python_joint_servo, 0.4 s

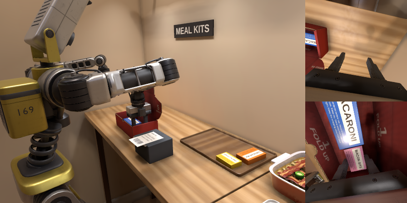R joints 95 13 -111 96 -87 70 3, 403 -8 887, 0 0 -100, 98 -20 0, 49. L joints 87 69 -80 108 87 -88 26, 445 323 1002, 17 -4 -98, 22 98 0, 66. Torso joints 423. Base. Camera -172 -828 1311, 60 75 -28, 76 -64 -7
right.servo_j([1.654, 0.234, -1.936, 1.677, -1.520, 1.218, 0.053])
right.gripper.move(0.049)
left.servo_j([1.516, 1.211, -1.401, 1.883, 1.515, -1.528, 0.450])
left.gripper.move(0.066)
torso.move(0.423)
base.move(0.000, 0.000, 0.000)

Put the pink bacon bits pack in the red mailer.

right.servo_j([1.650, 0.235, -1.938, 1.675, -1.525, 1.215, 0.054])
right.gripper.move(0.061)
